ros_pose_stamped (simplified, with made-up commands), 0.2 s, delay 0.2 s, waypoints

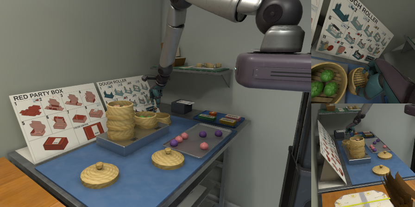R 572 -354 154, -5 -4 -100, 72 -69 -1, 28, tips 15 17 124, 15 77 126, 6 44 74, -10 40 66, -22 40 59. Base. Camera 144 738 471, 35 -90 -26, -93 -36 1
pose: {position: {x: 0.5716, y: -0.3541, z: 0.1535}, orientation: {x: 0.920, y: 0.391, z: -0.034, w: 0.010}}
gripper: {position: 0.0284}
thumb: {thumb_x: 0.0149, thumb_y: 0.0167, thumb_z: 0.1243}
index: {index_x: 0.0153, index_y: 0.0766, index_z: 0.1256}
middle: {middle_x: 0.0062, middle_y: 0.0435, middle_z: 0.0740}
ring: {ring_x: -0.0098, ring_y: 0.0399, ring_z: 0.0659}
little: {little_x: -0.0218, little_y: 0.0399, little_z: 0.0587}
base: {forward: 0.0000, left: 0.0000, turn_left: 0.000}

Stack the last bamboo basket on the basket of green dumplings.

pose: {position: {x: 0.5705, y: -0.4205, z: 0.1010}, orientation: {x: 0.868, y: 0.497, z: -0.001, w: -0.001}}
gripper: {position: 0.0283}
thumb: {thumb_x: 0.0150, thumb_y: 0.0166, thumb_z: 0.1244}
index: {index_x: 0.0154, index_y: 0.0761, index_z: 0.1256}
middle: {middle_x: 0.0062, middle_y: 0.0437, middle_z: 0.0733}
ring: {ring_x: -0.0099, ring_y: 0.0398, ring_z: 0.0655}
little: {little_x: -0.0211, little_y: 0.0389, little_z: 0.0594}
base: {forward: -0.0010, left: 0.0000, turn_left: 0.000}
